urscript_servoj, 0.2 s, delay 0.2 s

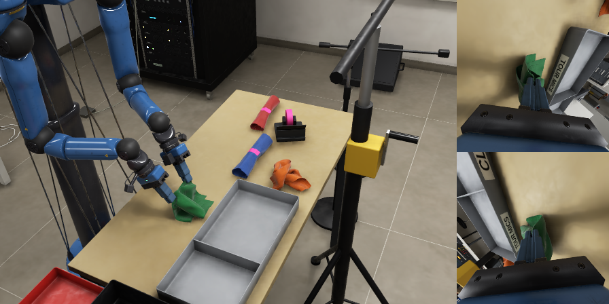R joints -14 -11 107 -2 -64 -77, 474 -121 91, 53 10 -84, -85 0 -53, 2. L joints -34 -3 99 -10 -64 -57, 472 -11 90, 52 -17 -84, 85 1 52, 3. Torso joints 842. Base. Camera 1252 -1037 1165, -40 69 -60, 88 47 -6
servoj([-0.2527, -0.1960, 1.8723, -0.0343, -1.1115, -1.3407]) # right
rq_move(249) # right
servoj([-0.5973, -0.0602, 1.7340, -0.1659, -1.1221, -0.9870]) # left
rq_move(248) # left
set_torso([0.842])
set_base([0.000, 0.000, 0.0000])

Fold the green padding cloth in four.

servoj([-0.2811, -0.2729, 1.8388, -0.0438, -1.0401, -1.3053]) # right
rq_move(244) # right
servoj([-0.6540, -0.1239, 1.7019, -0.1796, -1.0689, -0.9109]) # left
rq_move(253) # left
